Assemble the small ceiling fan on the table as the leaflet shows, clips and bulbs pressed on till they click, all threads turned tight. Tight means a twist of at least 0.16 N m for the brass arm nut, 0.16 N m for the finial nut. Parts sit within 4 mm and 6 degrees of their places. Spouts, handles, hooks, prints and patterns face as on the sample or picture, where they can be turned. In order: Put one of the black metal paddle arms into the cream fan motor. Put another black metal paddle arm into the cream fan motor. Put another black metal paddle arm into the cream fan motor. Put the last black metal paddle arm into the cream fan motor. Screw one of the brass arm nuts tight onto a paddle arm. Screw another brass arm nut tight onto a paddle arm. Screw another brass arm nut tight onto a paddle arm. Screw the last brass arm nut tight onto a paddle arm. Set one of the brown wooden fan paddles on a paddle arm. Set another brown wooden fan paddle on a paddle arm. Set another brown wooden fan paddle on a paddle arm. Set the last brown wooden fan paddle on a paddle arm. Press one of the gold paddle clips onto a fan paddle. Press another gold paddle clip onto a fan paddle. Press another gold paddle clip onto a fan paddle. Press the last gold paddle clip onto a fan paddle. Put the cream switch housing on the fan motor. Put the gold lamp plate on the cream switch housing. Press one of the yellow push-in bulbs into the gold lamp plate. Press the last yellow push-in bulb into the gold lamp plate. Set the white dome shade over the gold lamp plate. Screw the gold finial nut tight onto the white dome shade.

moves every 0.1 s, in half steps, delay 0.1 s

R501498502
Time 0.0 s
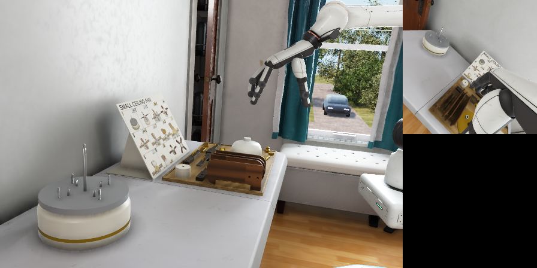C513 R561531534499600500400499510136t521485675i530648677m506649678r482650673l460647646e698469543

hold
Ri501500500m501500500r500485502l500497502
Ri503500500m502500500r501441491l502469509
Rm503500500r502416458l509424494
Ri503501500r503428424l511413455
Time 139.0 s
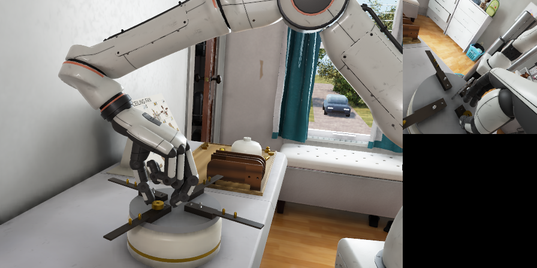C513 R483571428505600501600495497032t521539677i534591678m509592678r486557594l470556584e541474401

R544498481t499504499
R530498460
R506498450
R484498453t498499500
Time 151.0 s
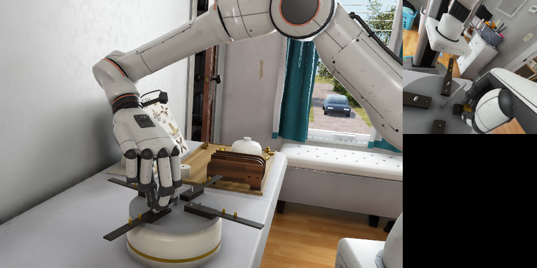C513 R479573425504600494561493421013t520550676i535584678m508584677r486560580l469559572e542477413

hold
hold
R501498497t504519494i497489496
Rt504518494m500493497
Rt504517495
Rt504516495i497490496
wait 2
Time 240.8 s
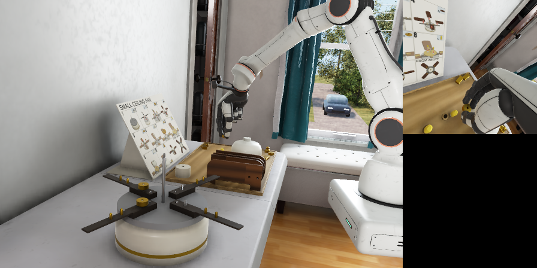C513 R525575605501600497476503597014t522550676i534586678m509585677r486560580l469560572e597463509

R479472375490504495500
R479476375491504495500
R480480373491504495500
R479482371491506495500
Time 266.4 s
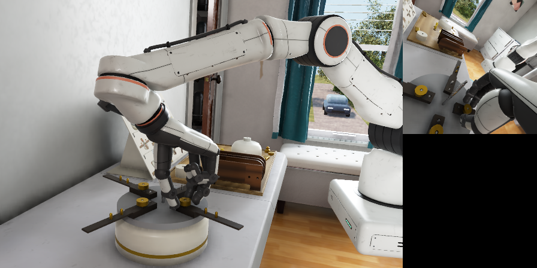C513 R493572431506600504572493569026t521542677i534590678m509590677r486557593l470556584e559489445

R506494500501414502500
R507496502501422502500
R505496502501446502500
R503496501501468502500
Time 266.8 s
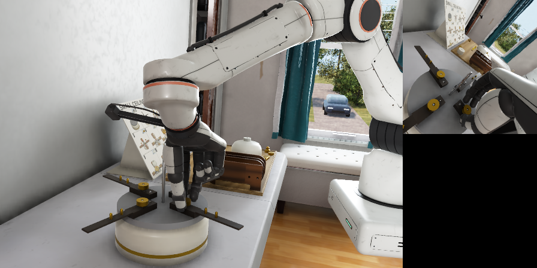C513 R493572431502600506522494597026t521542677i534590678m509590677r486557594l470556585e572476443

R502498499501484502500
R503498501
hold
hold
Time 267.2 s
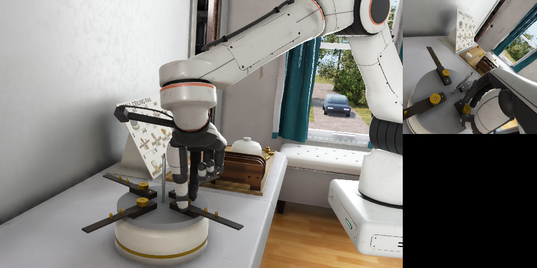C513 R493572431501600507512493599026t521542677i534590678m509590677r486557594l470556585e576473444

Rt500504500i500497500m500498501
R503500501502500499500t500506500i500494500m500496501
R503502501t500506500m500496500
Rt500501500i500496500m500494500
R503500503500502500500t500509497i499497498m500497498r500500499l500500499
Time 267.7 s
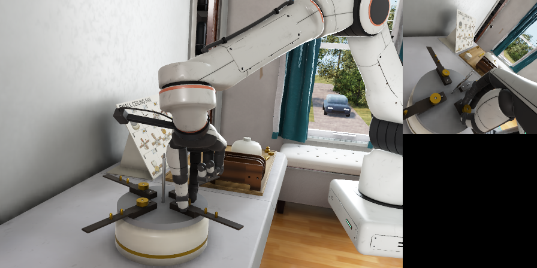C513 R493572431501600508512492599018t522546677i534584678m509586678r486557594l470556585e576473443

Rt501520493i498492497m500493496r500500496l500500496
R501500502499512498500t502528490i498489496m500490495l501500496
R501498502499526498500t503533487i497486495m499488494r500500496l501501496
R500498504500544500500t504536485i497483493m499486493r500500496l501501496
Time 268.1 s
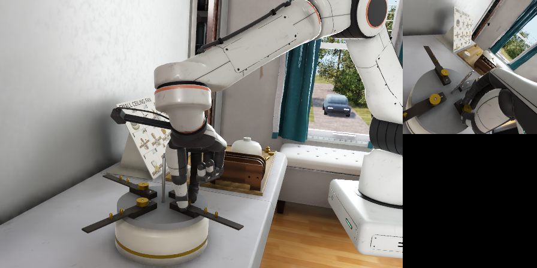C513 R493573431502600507518492598014t521549676i534583677m509584677r486557590l470556581e574474443

R501498504500556500500i497484494r500500496
R501498504498560501500t507535486m500485493r500501496l500501497
R501496504497562499500t508533487r500501496l500501497
R501496504497562499500t511532488i496487495r499501496l500501497
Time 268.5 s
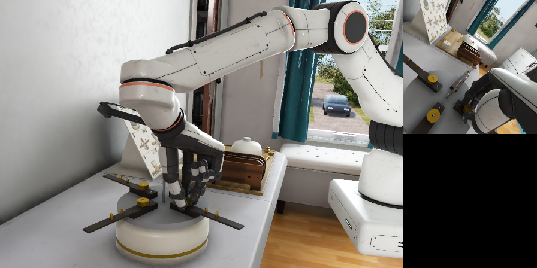C513 R493573431504600506556493583011t516550675i535581677m509585677r486557585l470557577e566482442

R501496504499556498500t511530489i496488495m499486494r499501496l500501497
R501496502500544500500t511527490i496489496m499487495l500501497
R501496502498528501500t511526491i497490496m499488495r500502498l500501498
R503496501498514501500t511524492
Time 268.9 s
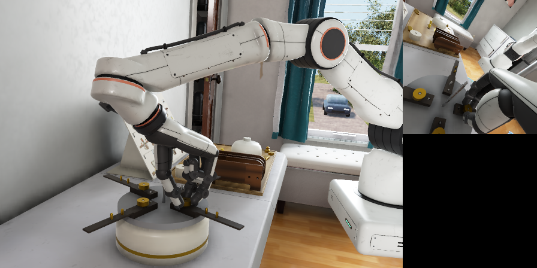C513 R493573431506600504581493558012t516550675i534582677m508585677r486558581l469559573e558490445

Rt512523493m500488495r500502499
Ri497490497r499502499
Rt512523493
Rt512522493
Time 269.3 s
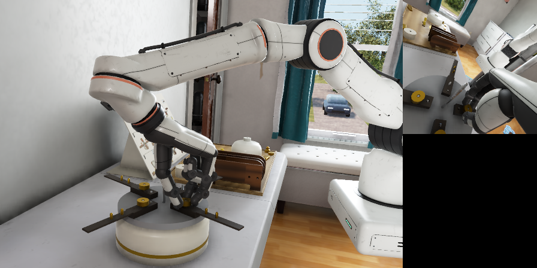C513 R493573431506600503583493555013t517550676i534582677m508585678r486561580l469559572e557491446

Rt506511497i499495498m500494498
Rt499500500i500500499m500499500r500499500
Rt499499500i500501500m500501500
Rt500499500i500502500m500501500
Rt500499500i500502500m500502500
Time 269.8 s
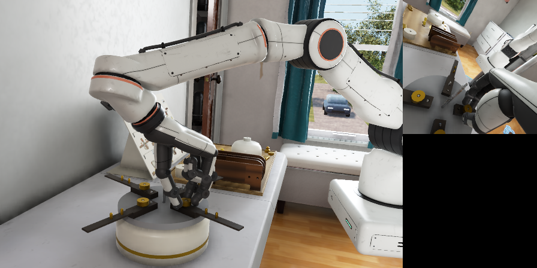C513 R493572431506600503583493555016t517548676i534584678m508587678r485560580l469559572e557490446

Rt500498499i500502499m500503499
Rt501496499i500504499m500504499
Ri500504500
Ri500502500m500500501r500500501l500500501
Rt502499501i500501501r500499502l500500504
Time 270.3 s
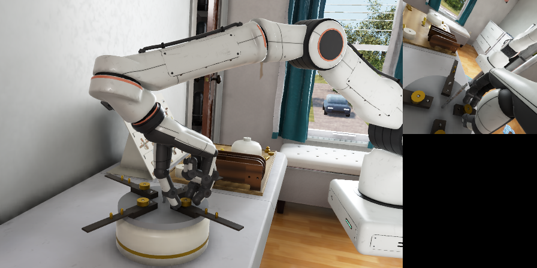C513 R493572431506600503584493555024t517544676i534588677m508591677r486560580l469559572e557491446

Rt503499501r500498509l500499505
Ri499501501r500498506l501497508
Rr500499504
Rt501500500r500500503l501499503
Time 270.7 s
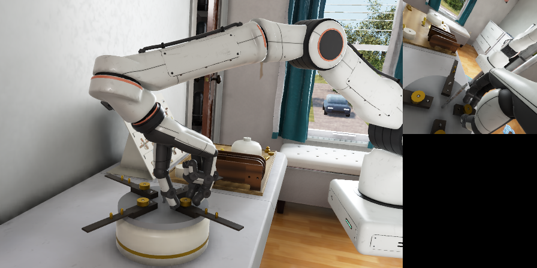C513 R493572431506600503584493555026t520542676i534589678m508590678r486558587l469558578e557491446

R501498502500492500500l501500502
R503498501500478500500r500500503l501500502
R505498502500454500500r500500503l501499503
R505496502500428500500r500500503
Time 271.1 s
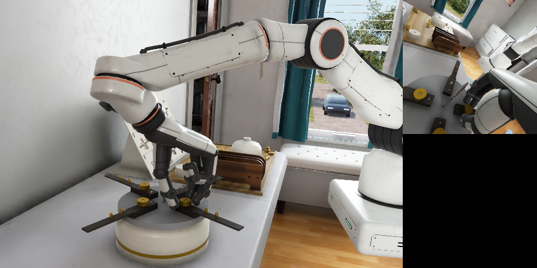C513 R493573431506600504579493561026t521542676i533590678m508590678r486558590l469556582e558490445

R504494500501416502500r500500503
R506494500501418502500
R504496500501434502500
R503496501501456502500
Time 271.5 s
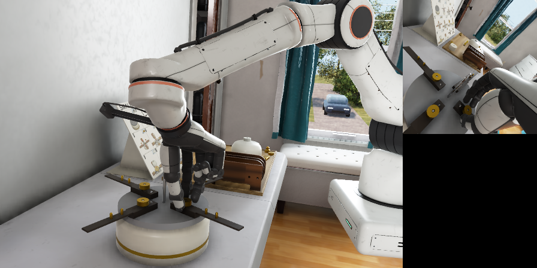C513 R493572431504600506534493594026t521542676i533590678m508590678r486557593l470555584e570478443

R503496501501476502500
R503498501500490500500
R503498501
hold
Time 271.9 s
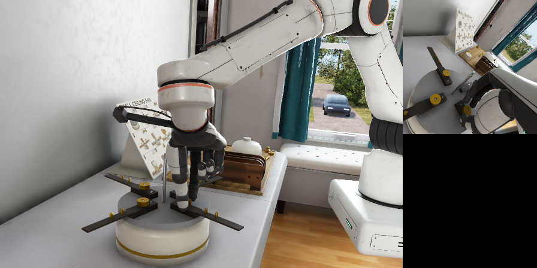C513 R493572431502600507512493599026t521542676i533590678m508590678r486557594l470555584e575473443

hold
R503498501t500505500i500495500m501495500
R504500500
R504500500501500502500t500501500i500495500m500494500
R504500500t500503499i500499499m500498499
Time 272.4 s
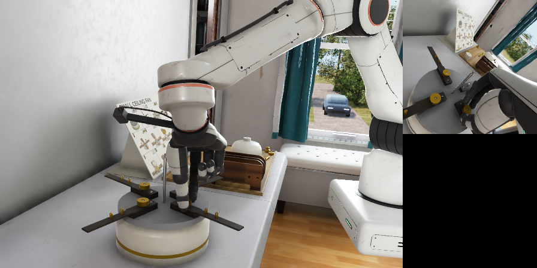C513 R493572431502600507512493599019t521545677i533585678m509585678r486557594l470555584e576473443

Rt501514496i499495498m499494497r500500497l500500498
R503500501500502500500t503526491i498489496m499490494r500500496l501500496
R503498501500514500500t503532488i498486495m499487493r500500496
R501498502500526500500t504534487i497484494m499486493r500500496l501501496
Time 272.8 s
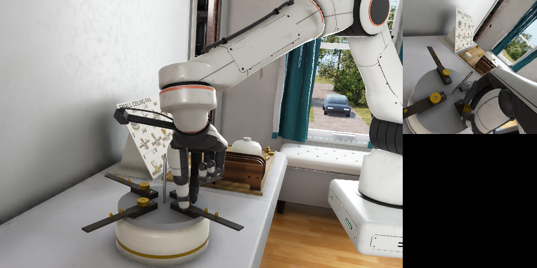C513 R494573430501600507514492599015t521548676i533584677m508583676r486557590l470556582e576473443

R500498504500542500500t505534487i497483494r500500496l501501496
R500496504500556500500t506534487m499485493r500501496
R501498504499564498500t508535486r500501496l500501497
R501498504499562498500t510535486m500484493r500501496l500501497
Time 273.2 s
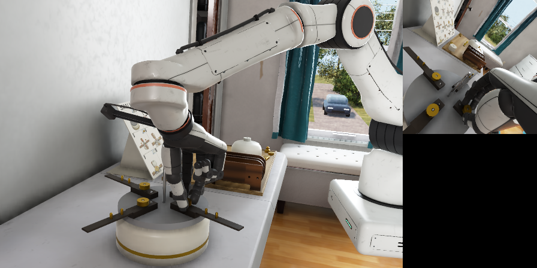C513 R493573431503600507546492589013t516549675i534582677m508582676r486558586l470557577e569479442

R500498504498560501500t511533487m500488495r500501496l500501497
R500496504498556501500t512531488i496485494m500489495r500501496l500501497
R500496504497544499500t513529490i496486495m500489495r499501497
R500498504497528499500t514527490i497488495m500490495r499502498l500501498
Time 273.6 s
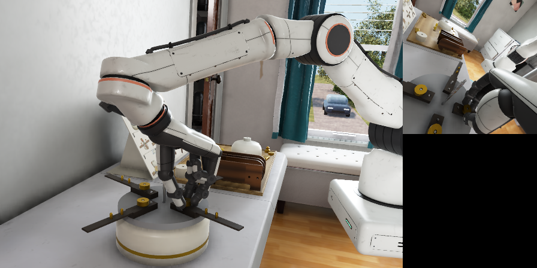C513 R493573431506600504578493562011t516550675i534582677m508582677r486559581l469558574e560488444

R503498503500516500500t512525492l500501499
Rt512524492i497489496r500502499
Rt513524492
hold
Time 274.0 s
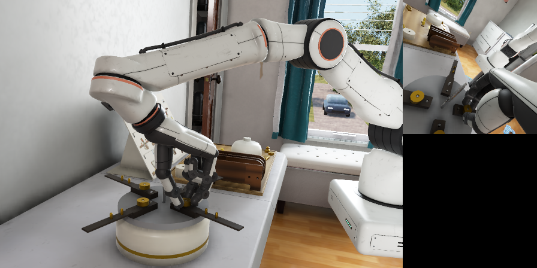C513 R493573431506600504584493555012t517549675i534582677m508583677r486560579l469559572e558490445

hold
Rt512526490i497488495m500487494
hold
hold
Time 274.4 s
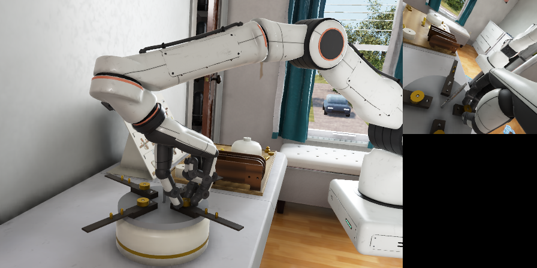C513 R493573431506600504583493555013t519549675i534582677m508583677r486561579l469559572e558490446

Rt506514496i498494498m500493497
Rt499500500i500500501m499500500
Rt500499500i500501500m500501500
Rt500499500i500502500m500502500
Rt501499500i500502499m500502500
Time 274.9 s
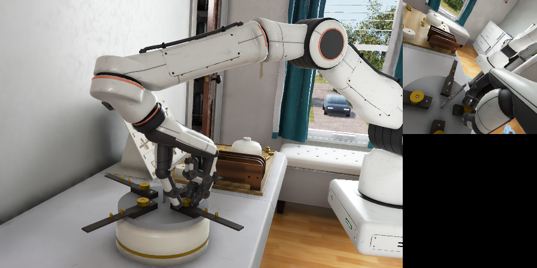C513 R493572431506600504584493554017t518546676i534584678m508584677r486561579l469559572e558490446

Rt501498500i500502500m500503500
Rt501497500i500503500m500503500
hold
Rt501498500m500502500r500499502l500499502
Rt502499500i500502500m500502500r500495505l501496504
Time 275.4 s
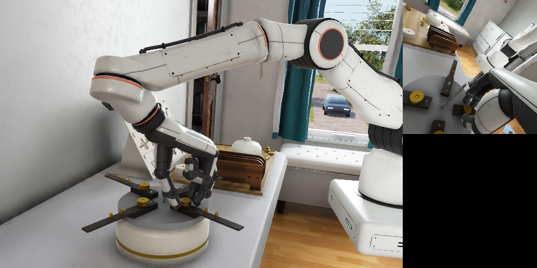C513 R493573431506600504584493554024t519543676i534588677m508588677r486561579l469559572e558490446

Rt502499501r500497508l500498506
Ri499502501r500499505l501499504
Rr500500504l501499508
Rt501500500r500500503
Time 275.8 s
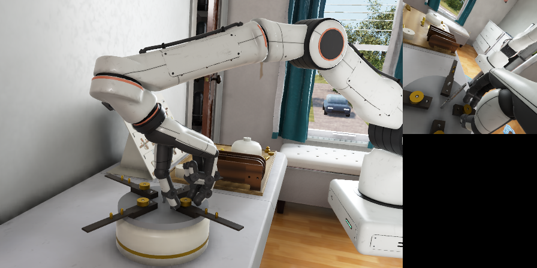C513 R493573431506600504584493554027t520542677i534590678m508590677r486557587l469557578e558490446

hold
Rr500500503
Rm501501501r500500503
Rm501500501r500500503
Rr500500503
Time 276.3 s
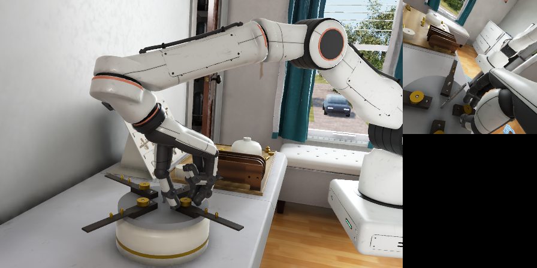C513 R493573431506600504584493554027t521542676i533590678m509590678r486557591l470555584e558490446

hold
hold
R501498502500492500500
R503498501500478500500
R504498500500454500500
